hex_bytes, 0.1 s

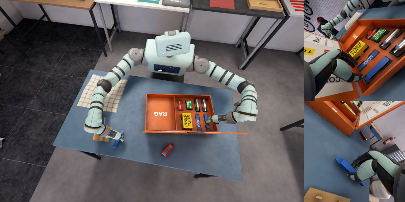R -183 859 228, 0 100 1, 94 0 -34, 15, tips 13 26 104, 17 53 105, 3 54 105. L 367 790 301, 0 100 1, 100 0 -5, 29, tips 12 -19 105, 18 -60 105, 3 -60 105. Base. Camera 879, 2 87 49, 100 -2 0

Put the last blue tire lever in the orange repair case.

7F9807737800800800FF8800800800800800800800800800800800800800800800A52800800800800800800800800800800800800
